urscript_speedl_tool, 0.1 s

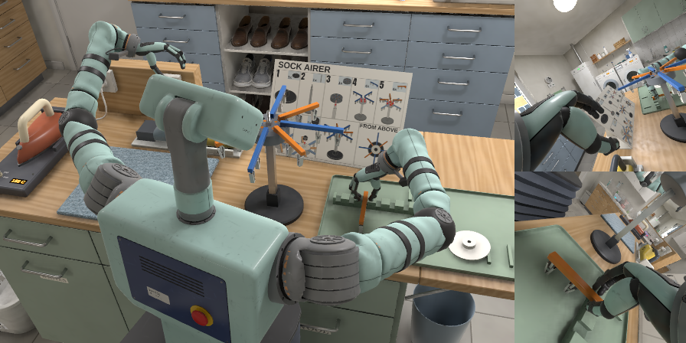R 232 945 1013, 0 100 0, -96 0 26, 20, tips 13 23 105, 20 55 105, 6 55 105. L -283 664 1266, 49 84 -23, -87 43 -25, 48, tips 13 -9 104, 18 -70 105, 3 -70 105. Base. Camera 1879, -4 64 77, 100 7 0

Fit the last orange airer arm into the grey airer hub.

speedl(in_tool([0.000, 0.000, 0.000, 0.00, 0.00, 0.00]), a=5) # right
rq_move(225) # right
set_thumb([-0.001, 0.030, 0.000]) # right
set_index([0.000, -0.025, 0.000]) # right
set_middle([-0.005, -0.025, 0.000]) # right
speedl(in_tool([0.000, 0.000, 0.000, 0.00, 0.00, 0.00]), a=5) # left
rq_move(104) # left
set_thumb([0.000, 0.000, 0.000]) # left
set_index([0.000, 0.000, 0.000]) # left
set_middle([0.000, 0.000, 0.000]) # left
set_base([0.000, 0.000, 0.00])
